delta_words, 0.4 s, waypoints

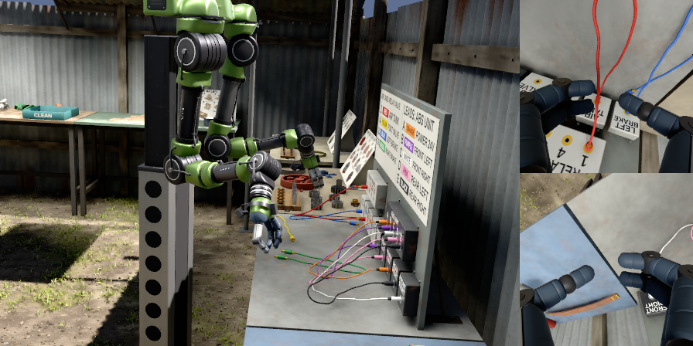R 53 575 1434, 24 96 -11, 42 0 91, 25, tips 0 -21 130, 12 20 131, -12 20 131. L 266 593 2177, 35 92 -18, -7 22 97, 24, tips 0 21 129, 12 -20 130, -12 -20 130. Base. Camera 766, 1 24 97, 100 -5 0

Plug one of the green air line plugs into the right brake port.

R right 0 close 1t500500500i500500499m500500500 L left 32 down 39 near 116 tipnear 25 ccw 32 open 1t500500500i500500500m500500500 B500500500
